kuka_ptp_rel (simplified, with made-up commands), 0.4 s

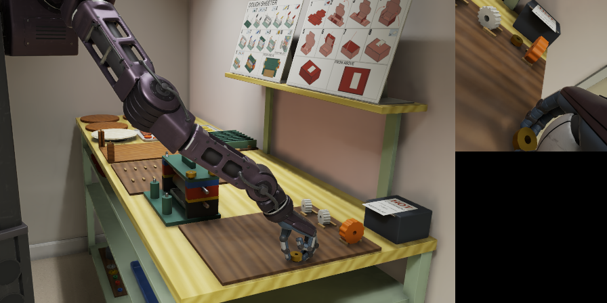R joints 2 44 -5 43 59 -20 -5, 355 -555 24, 0 0 -100, 85 -53 0, 21, tips 13 21 104, 20 55 105, 6 55 105, -8 34 54, -18 33 48. Torso joints 930. Base. Camera -362 -1057 486, 68 69 -26, 72 -70 3

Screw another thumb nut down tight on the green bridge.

PTP_REL {A1 -10.70, A2 3.46, A3 5.93, A4 19.28, A5 -12.40, A6 -7.51, A7 15.85}
GRIP(6.4)
SET_thumb({thumb_x 0.2, thumb_y 1.1, thumb_z -0.2})
SET_index({index_x -0.5, index_y -1.5, index_z -0.4})
SET_middle({middle_x -0.9, middle_y -1.0, middle_z 0.5})
SET_ring({ring_x 0.0, ring_y -0.1, ring_z -1.4})
SET_little({little_x 0.6, little_y 0.0, little_z -1.4})
